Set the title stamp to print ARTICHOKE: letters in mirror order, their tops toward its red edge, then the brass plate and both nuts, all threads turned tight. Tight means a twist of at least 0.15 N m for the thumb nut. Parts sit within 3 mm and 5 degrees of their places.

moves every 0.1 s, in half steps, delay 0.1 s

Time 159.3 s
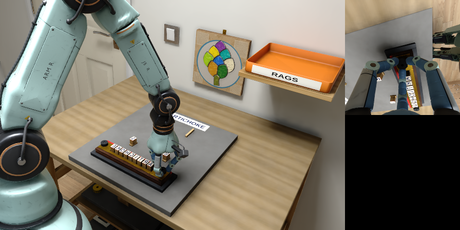C532 R499670435500600499402500481020t500482646i516508646m484509646e456533420

R500504500502506500500
R500502498504544502500t500510495i491493495m508493495
R500502498502586502500
R500502498502606500500t500511495i489492494m510491495
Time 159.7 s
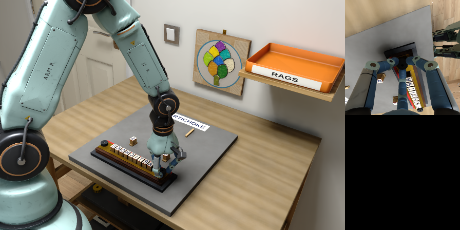C532 R499670435500600500400500503020t500482646i516508646m484509646e456533420

R500502500500610500500t500513494i487490493m513489493
R500502500500612500500t500515493i485489491m514488491
R500502500500612500500
R500502500502612500500t500514493m514489492
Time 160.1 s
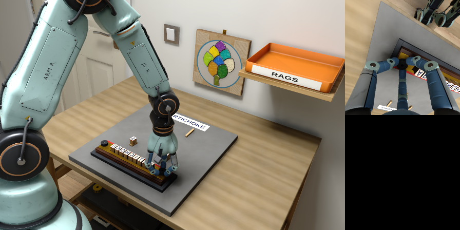C532 R499671435501600500443500582019t500483646i515508646m484509645e456533420

R500502500502612500500i486490492m513489492
R500502498500612502500
R500502498500612502500
R500502500500612500500
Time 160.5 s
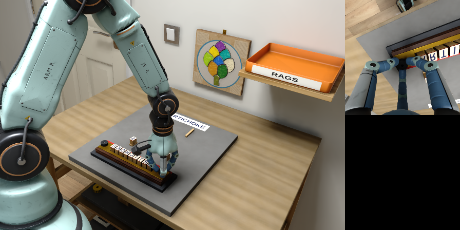C532 R499671435500600500524500597019t500483646i515508646m484509645e456533420

R500502500500610500500
R500502498500612500500
R500502498500612500500
R500502500502612500500
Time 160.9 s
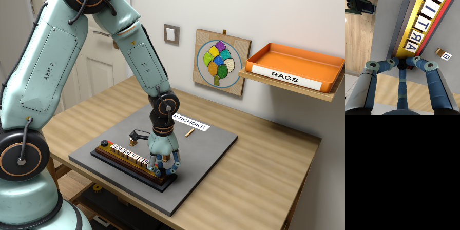C532 R499671435500600499588500548019t500483646i515508646m485509645e456533420

R500502500502610500500
R500502498500612500500
R500502500500612500500
R500502500500612500500
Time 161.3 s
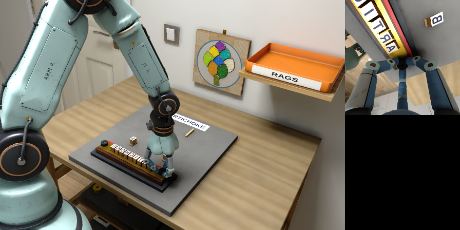C532 R499671435500600500597500477019t500483646i516508646m485509645e456533420

R500502498500612500500
R500502500500612500500
R500502500500612500500
R500502500500610500500i485490491m513488492
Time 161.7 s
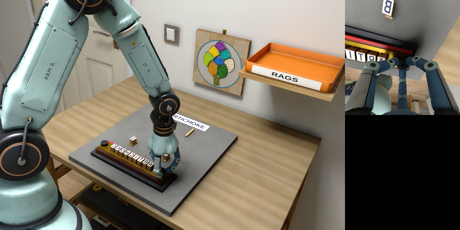C532 R499671435500600499538500408019t500483646i515508646m485509645e457533420

R498502500500612500500
R500502500500612500500
R500502500500612500500
R500502500500612500500
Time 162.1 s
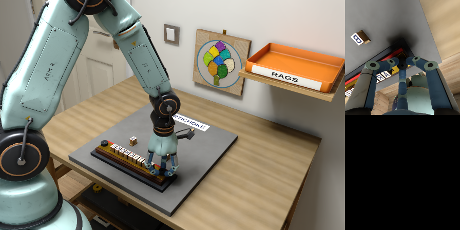C532 R499671435499600500467500405019t500483646i515508646m484509645e457533420

R500502500500606498500
R500502500500566498500
R500500500500524500500
hold
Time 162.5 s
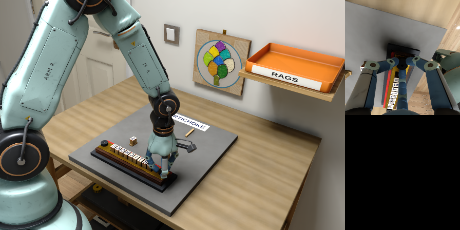C532 R499671435500600500419500442019t500482646i515508646m484509645e456533420

R500502500t500513494i488491493m510489493
R500500500t500508497i493494497m506493497
R500496500t500503499i498498499m502498499
R500492500500492500500t500499500i501501500m499501500
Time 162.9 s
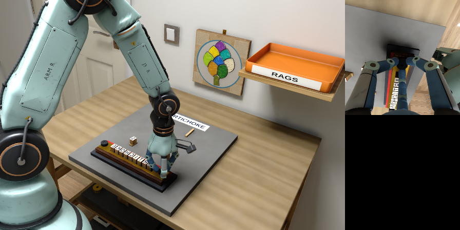C532 R499670435500600500419500441021t500481647i516509646m483509646e456533420

R500492500500454500500t500497500i502502500m498502500
R500494500500412500500t500496499i503502499m497502499
R500498500500392500500
R500500500500390500500m498501500
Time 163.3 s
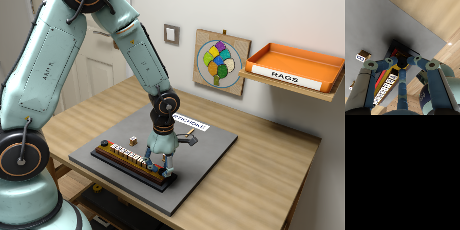C532 R499669435500600500471500404028t500478646i519511646m481511645e455533419

R500502500500386500500t500499501i502501501
R500502500500390500500t500499501i502501501m499501501
R500500500500390500500t500499501m499501501
R500500500500388500500t500499500
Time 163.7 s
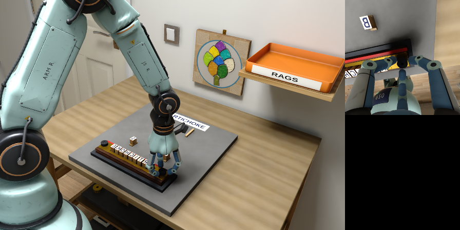C532 R499669435500600500551500414031t500476647i520512646m479512646e456533420

R500500500500388500500
R500500500500388500500
R500500500500388500500
R500500500498388500500
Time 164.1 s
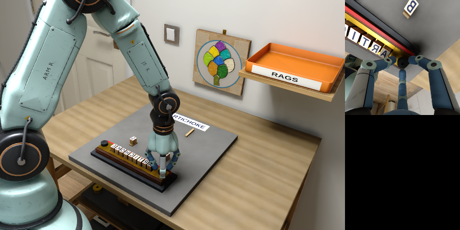C532 R499669435500600500598500482032t500476646i520512646m479512646e456533420

R500500500498386500500
R500500500500390500500
R500500500500390500500
R500500500500390500500
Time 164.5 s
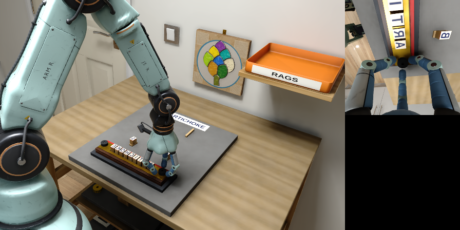C532 R499669435500600500580500560032t500476646i520512646m479512646e455533420

R500500500500388500500
R500500500500388500500
R500500500500390500500
R500500500500388500500
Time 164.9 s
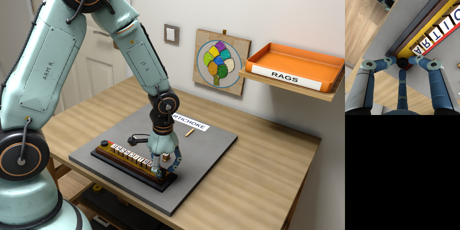C532 R499669435500600500508500600032t500476646i520512646m479512646e455533419

R500500500500388500500
R500500500500390500500
R500500500500388498500
R500500500500388498500
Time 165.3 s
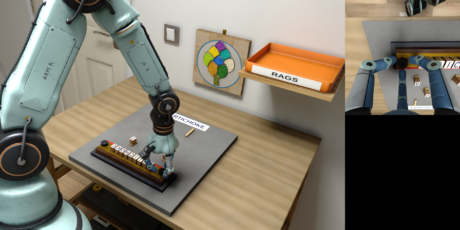C532 R499669435500600501431500573032t500476646i520512646m479512646e455532419

R500500500498388500500
R500500500498390500500
R500502500500388500500
R500502502498396500500t500505500i496498500m504498500
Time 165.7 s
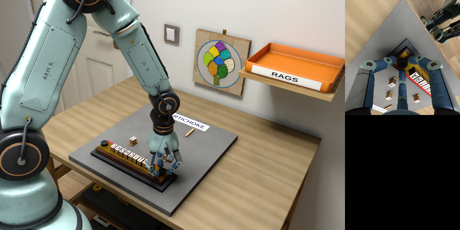C532 R499670435500600500400500508032t500476646i520512646m479512646e456533420

R500500504496438498500
R498500502498478498500t500505500i496498500m504498500
Rt500501500i499499500m501499500
R500500500500500500500t500504498i494497497m505497497
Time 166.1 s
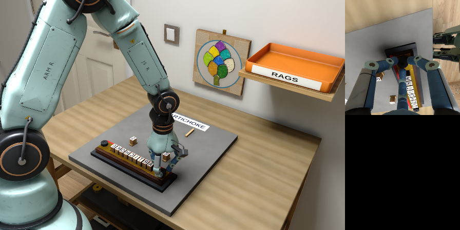C532 R499670435501600499402500480024t500480647i518510647m483510646e455533420

Rt500508496i490494495m509494495
Rt500506497i492496496m507496496
Rt500506497i492495496
R500502498502508500500t500507497i490494495m507496497
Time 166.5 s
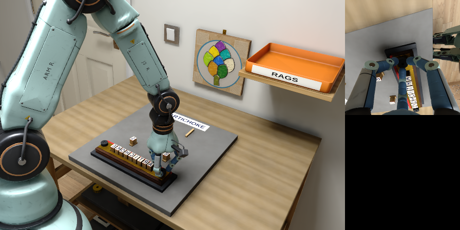C532 R499670435500600499402500480020t500482646i516509646m486508644e455533420

R500502496504546502500t500509496i488493494m509495496
R500502498504586502500
R500502498500606500500i489495495
R500502498500614500500t500504499i495498498m503498499
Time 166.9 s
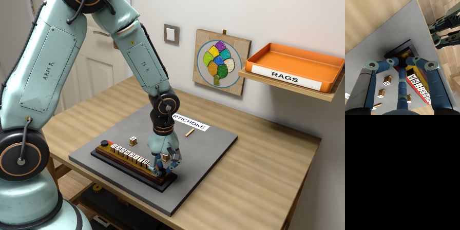C532 R499670435500600500409500542018t500483645i515508645m486508645e456533420

R500502500500612500500t500502499i496499498
R500502500500612502500
R500502500500614500500
R500502500500614500500
